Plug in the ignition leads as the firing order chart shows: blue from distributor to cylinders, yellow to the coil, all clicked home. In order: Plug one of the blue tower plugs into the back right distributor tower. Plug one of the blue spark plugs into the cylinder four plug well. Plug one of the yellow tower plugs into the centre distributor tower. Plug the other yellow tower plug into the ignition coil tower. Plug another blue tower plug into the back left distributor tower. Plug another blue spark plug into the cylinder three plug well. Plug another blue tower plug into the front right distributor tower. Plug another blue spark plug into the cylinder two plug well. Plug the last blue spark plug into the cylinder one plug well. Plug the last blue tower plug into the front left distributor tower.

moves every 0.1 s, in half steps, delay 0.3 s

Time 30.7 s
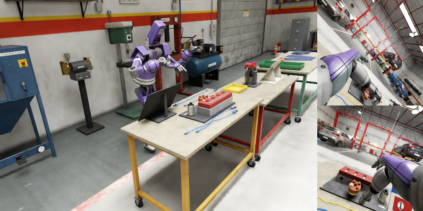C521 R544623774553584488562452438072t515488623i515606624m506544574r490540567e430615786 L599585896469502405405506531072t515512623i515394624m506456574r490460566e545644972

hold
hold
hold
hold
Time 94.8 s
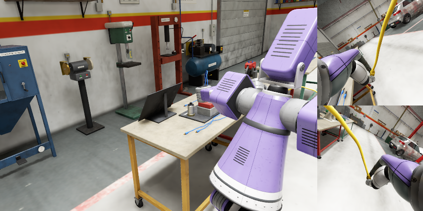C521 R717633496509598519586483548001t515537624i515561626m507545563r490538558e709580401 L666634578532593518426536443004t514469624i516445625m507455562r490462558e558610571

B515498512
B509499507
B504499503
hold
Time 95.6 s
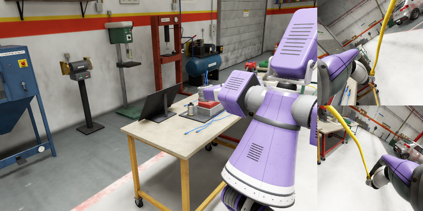C521 R724633507508598520583483553001t515537624i515561626m507545563r490538558e722580412 L668633587531593520430536439004t514469624i516445625m507455562r490462558e561610573

hold
hold
hold
hold
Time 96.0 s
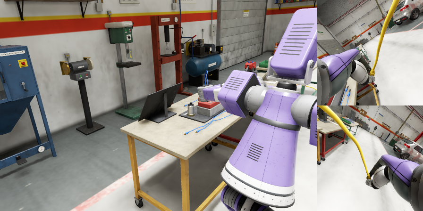C521 R724633507508598520583483553001t515537624i515561626m507545563r490538558e722580412 L668633587531593520430536439004t514469624i516445625m507455562r490462558e561610573

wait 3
B501500501
B508499508
B518498518
B529497529
B539496537
B548495546
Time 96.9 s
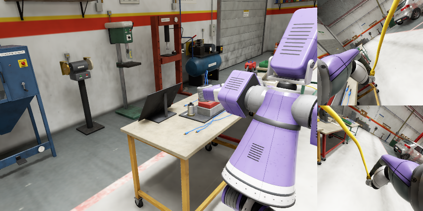C521 R725633512507598520581482555001t515537624i515561626m507545563r490538558e726580417 L667633590531593521432537437004t514469624i516445625m507455562r490462558e561610574

B554495552
B560495559
B564495563
B565495564
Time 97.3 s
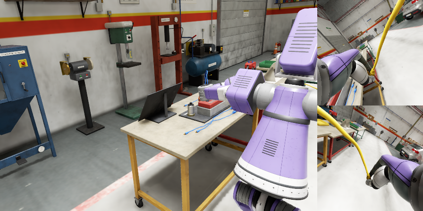C521 R734633538504598521573483566001t515537624i515561626m507545563r490538558e747580445 L666633608527593525441536428004t514469624i516445625m507455562r490462558e563610577

B564495563
B563495562
B560495558
B555495554
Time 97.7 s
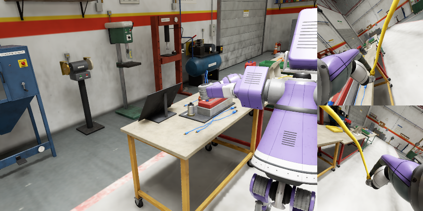C521 R739633578500598521559483579001t515537624i515561626m507545563r490538558e770580489 L659633633522593529456536418004t514469624i516445625m507455562r490462558e564610583

B549496549
B541496541
B532497531
B521498520
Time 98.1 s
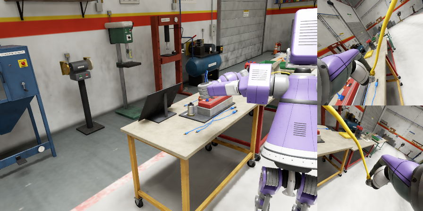C521 R738634609497598521546483587001t515537624i515561626m507545563r490538558e781580520 L651634651517593532469536412004t514469624i516445625m507455562r490462558e564610587

B511499511
B504499505
B505498509
B511496519
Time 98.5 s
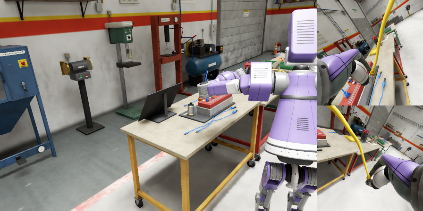C521 R735634627495598520539483591001t515537624i515561626m507545563r490538558e786580547 L644634662514593533476536410004t514469624i516445625m507455562r490462558e563610590

B519495529
B525494538
B530492546
B535491553
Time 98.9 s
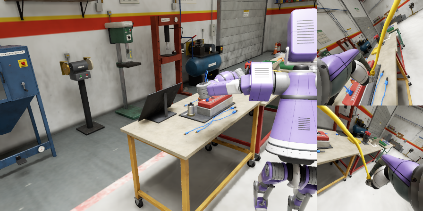C521 R732633633494598520534483592001t515537624i515561626m507545563r490538558e787580557 L639633663513593535481537409004t514469624i516445625m507455562r490462558e563610588

B540491561
B543490567
B545490570
B547490574
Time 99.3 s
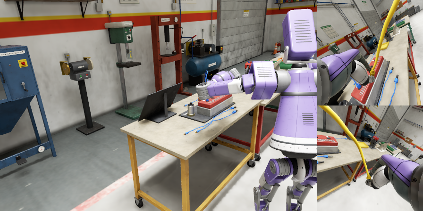C521 R722633652491598519521483596001t515537624i515561626m507545563r490538558e788580580 L626633669508593536494537407004t514469624i516445625m507455562r490462558e561610585

B550489579
B551489579
B552489580
B550489578
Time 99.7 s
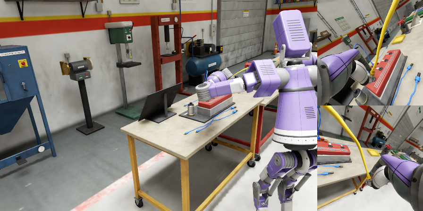C521 R702633680487598517499483599001t515537624i515561626m507545563r490538558e782580622 L604633675500593537515536408004t514469624i516445625m507455562r490462558e559610579

B548489576
B547490573
B544490567
B541490563
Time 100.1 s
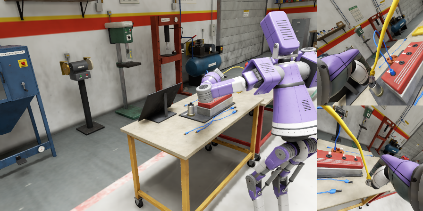C521 R668633706483598513472483595001t515537624i515561626m507545563r490538558e759580678 L576633675490593535539536415004t514469624i516445625m507455562r490462558e560610569

B536491558
B531493550
B527494542
B521494533
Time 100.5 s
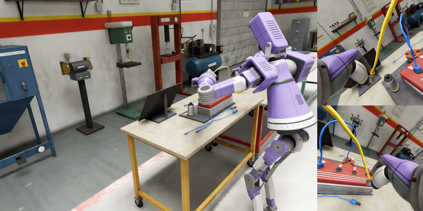C521 R641634720481598509454483587001t515537624i515561626m507545563r490538558e735580709 L557634671483593532555536425004t514469624i516445625m507455562r490462558e561610563

B515495524
B509497515
hold
hold
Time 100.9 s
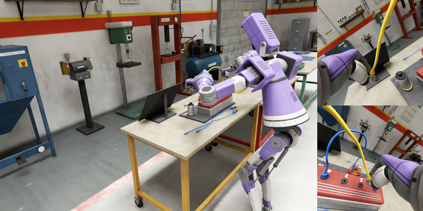C521 R625634724480598507445483582001t515537624i515561626m507545563r490538558e720580723 L547634667480593530563536431004t514469624i516445625m507455562r490462558e562610560

hold
hold
hold
hold
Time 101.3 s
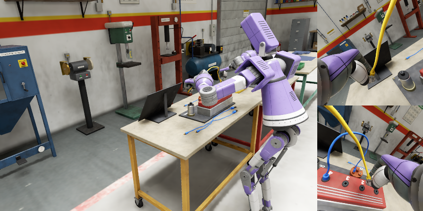C521 R624633724480598507445483581001t515537624i515561626m507545563r490538558e719580724 L546633666479593530563536432004t514469624i516445625m507455562r490462558e562610560

hold
hold
hold
hold
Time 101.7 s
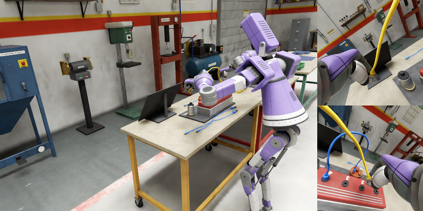C521 R624633724480598507445483581001t515537624i515561626m507545563r490538558e719580724 L546633666479593530563536431004t514469624i516445625m507455562r490462558e562610560

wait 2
R491508516495496504500 L502510524502498491500
R480516533490492510500 L503520550506498482500
R471526548485488514500 L505528574509496474500
R467530555481486516500 L507532585510494470500
R463532560480486517500 L507536590511496466500
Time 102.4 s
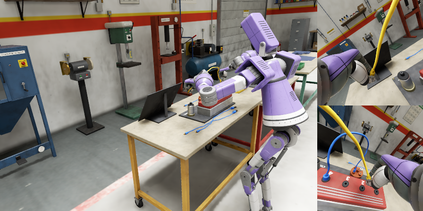C521 R622635726478597504443484581001t515537624i515561626m507545563r490538558e720582725 L546635669484594531565534432004t514469624i516445625m507455562r490462558e562614565

R463532560480486520500e493518502 L506536589511496466500
R463532560480484520500 L506538589511494466500
R465532561478484519500 L506536592512494467500
R465530561480486517500e465538504 L506538589511494468500
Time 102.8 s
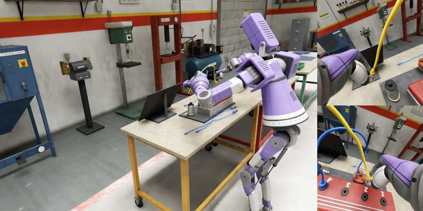C521 R614641737467594488437488577001t515537624i515561626m507545563r490538558e720587725 L549642688505592538574522437004t514469624i516445625m507455562r490462558e563625584

R462530561481488518500e459570502 L507536585510494470500
R457536558483488520500e446594495 L505528566509496474500
R456542549483488520500 L504520545508496483500
R460540520486490515500 L499508522
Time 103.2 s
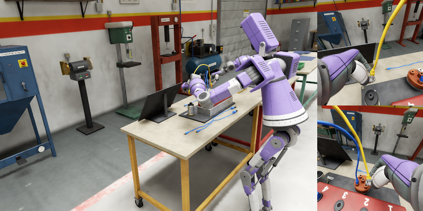C521 R606647750458586469430491571001t515537624i515561626m507545563r490538558e712596726 L551650708526585545580507441004t514469624i516445625m507455562r490462558e567631601

R464540491 L498504506501498498500
R469534474499498502500
R473530470
R478522476502502501500
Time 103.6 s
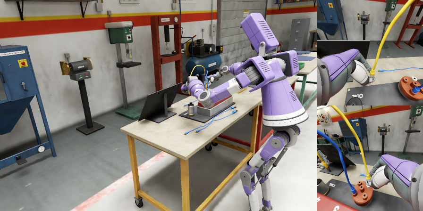C521 R597656757452576456425491566001t515537624i515561626m507545563r490538558e700611723 L552654717534581549582500443004t514469624i516445625m507455562r490462558e569632607

R485516484
R492508491
hold
hold
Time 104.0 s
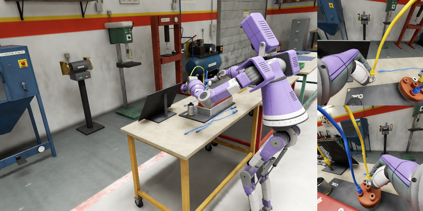C521 R591661751452576456425490566001t515537624i515561626m507545563r490538558e697614722 L552654717534580549582500443004t514469624i516445625m507455562r490462558e569632607

hold
hold
hold
R500500500
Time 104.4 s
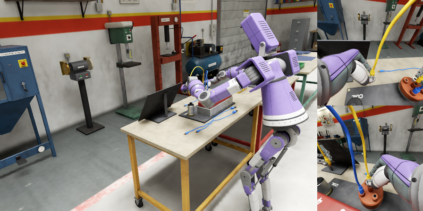C521 R591662750451576456425490566001t515537624i515561626m507545563r490538558e697614722 L552654717534580549582500443004t514469624i516445625m507455562r490462558e569632606

hold
hold
hold
hold
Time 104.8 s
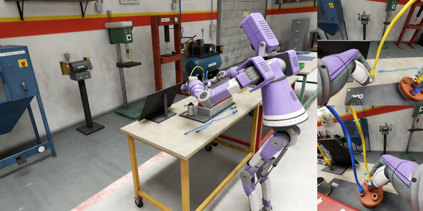C521 R591662750451576456425490566001t515537624i515561626m507545563r490538558e697614722 L552654717534580549582500443004t514469624i516445625m507455562r490462558e569632606

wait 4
R503504500500500497500
R504506498
R504506498
R503506500501500498500
R500506500
R498506499
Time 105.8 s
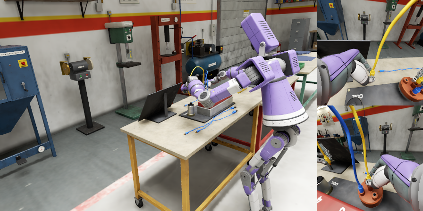C521 R591663750452576456425491566001t515537624i515561626m507545563r490538558e697614722 L552654717534580549582500443004t514469624i516445625m507455562r490462558e569632606

R500506500
R500506500
R500506500
hold
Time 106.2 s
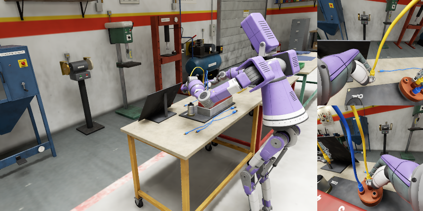C521 R591664750453577457425491566001t515538624i515561626m507545563r490538558e697614722 L552654717534580549582500443004t514469624i516445625m507455562r490462558e569632606

hold
hold
hold
hold
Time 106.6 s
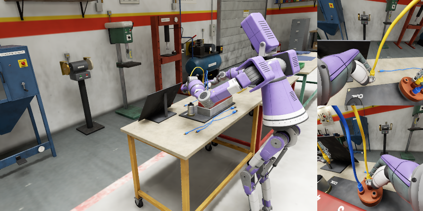C521 R591665750453577457425491566001t516538624i515561626m507545563r490538558e696615721 L552654717534580549582500443004t514469624i516445625m507455562r490462558e569632606

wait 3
R501504498
R501508498
R501514498
R501518498
R501520498
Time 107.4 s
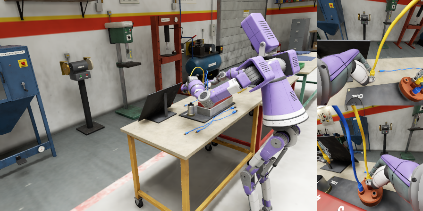C521 R591665750453577457425491566001t516538624i515561626m507545563r490538558e697615721 L552654717534580549582500443004t514469624i516445625m507455562r490462558e569632606

R501520498
R501522498
R501526498500498497500
R502530497
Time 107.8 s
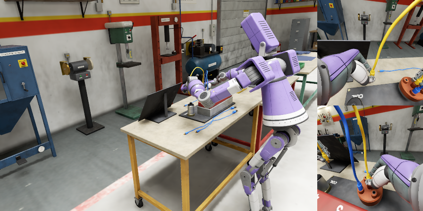C521 R591666750452576457425490566000t517538624i515562626m507545563r490538558e696616721 L552653717534580549582500443004t514469624i516445625m507455562r490462558e569632606

R502532497
R502534497
hold
R501530496
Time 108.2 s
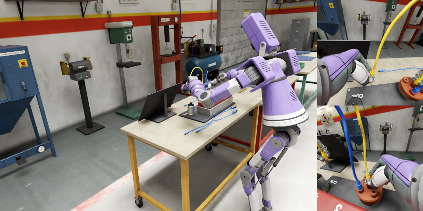C521 R592667751452576457425490566000t520538623i515561626m507545563r490538558e695618720 L552653716534580549582500443004t514469624i516445625m507455562r490462558e569632606

R501530496
R501528496
R498514496
R498506496
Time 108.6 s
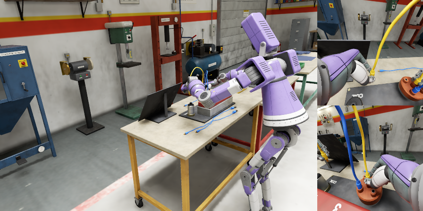C521 R592669751452576457425490566000t522539623i515561626m507545563r490538558e695619720 L552654717534580549582500443004t514469624i516445625m507455562r490462558e569632606

R497498498
R497492498e498484506
R497492498
Rt498518493
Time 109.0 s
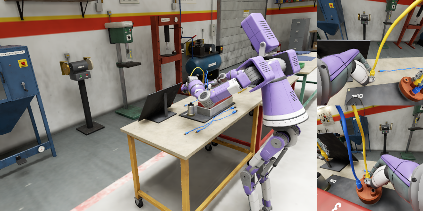C521 R592668751453577456425491565000t521539623i515562626m507545563r490538558e696618720 L552654717534580549582500443004t514469624i516445625m507455562r490462558e569632606

Rt499518493i503482494
hold
hold
hold
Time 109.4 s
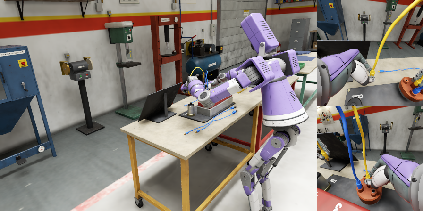C521 R592668750454577456425492565000t519538624i515562626m507545563r490538558e696616721 L552653717534580549582500443004t514469624i516445625m507455562r490462558e569632607

hold
Rt499514495i502486496
Rt500505499i501495499
Rt500499500i500501500
Rt500499500i500501500
Rt501499499i500502499
Rt501499499i500502499
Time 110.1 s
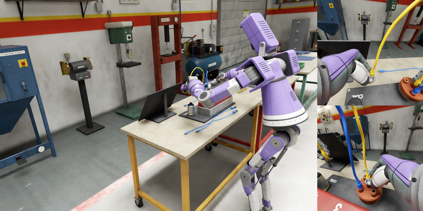C521 R591668750453577456425492565002t519537624i515562626m507545563r490538558e695616721 L552653717534580549582500443004t514469624i516445625m507455562r490462558e569632606

Rt500495500i499505500m500500502r500500501
R502502501t498491500i500505500r500501504
Rt497493501i500503500m500499507r500502506
Rt497496500m500497506
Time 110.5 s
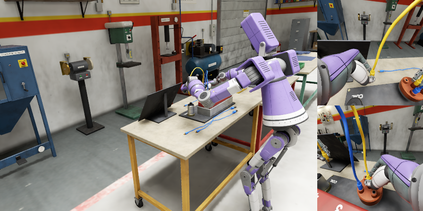C521 R591667750453577456425491565006t519534624i515565626m507545563r490538558e695616721 L552653717534580549582500443004t514469624i516445625m507455562r490462558e569632606

Rt498498500i500499500m500499506r500501503
Rm500500505
Rr500500501
R500500500 L500498500
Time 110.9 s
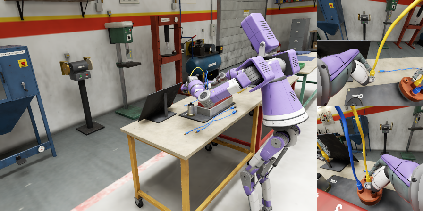C521 R591667750453577456425491565015t516527624i515569626m507543569r490540564e695616721 L552654717534580549582500443004t514469624i516445625m507455562r490462558e569632606

R502498501
R506492505 L500500500
R513484512
R518474519
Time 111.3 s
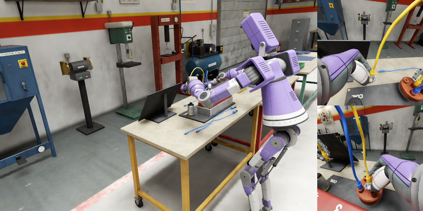C521 R591667750453577456425491565015t515526624i515568626m507543574r490540565e696616721 L552653717534580549582500443004t514469624i516445625m507455562r490462558e569632607

R523466522 L501500496
R523462522498500499500 L502498477
R517460520495500496500 L502494454
R503460510494500495500 L499492434e483494432
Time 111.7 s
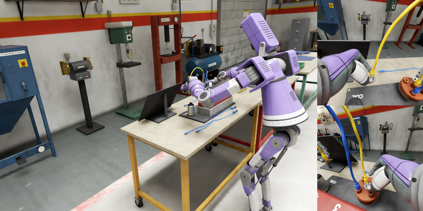C521 R595663753453577456425491565015t515526624i515568626m507543574r490540565e699613722 L552653717534580549582500443004t514469624i516445625m507455562r490462558e569632606

R490466503492498494500 L500494423498502499500
R487472500494498495500 L501504431497502498500
R488476499495500496500 L500512450
R494486501497500498500 L500526470498500499500
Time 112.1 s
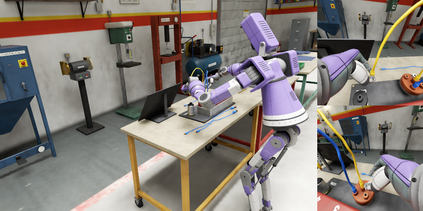C521 R597654757455576454425496565015t515526624i515568626m507543574r490540565e698609723 L552652706534580549582500443004t514469624i516445625m507455562r490462558e566632593

L500538487
L500536497
L500524500
R500500500 L502512501
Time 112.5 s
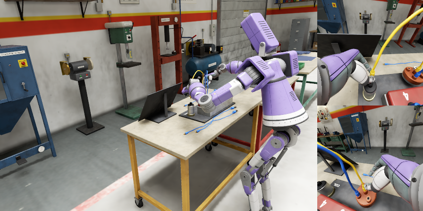C521 R595650756458576450424500565015t515526624i515568626m507543574r490540565e696607723 L552656696535581548582499443004t514469624i516445625m507455562r490462558e567632585

hold
L500500500
hold
hold
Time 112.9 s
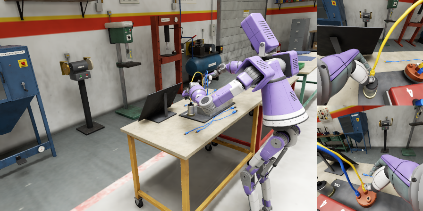C521 R595650757458576451424500565015t515526624i515568626m507543574r490540565e696607723 L552661696535581547582498443004t514469624i516445625m507455562r490462558e567634585

hold
L500502500
L500506500498500499500
L500508500
L500506500
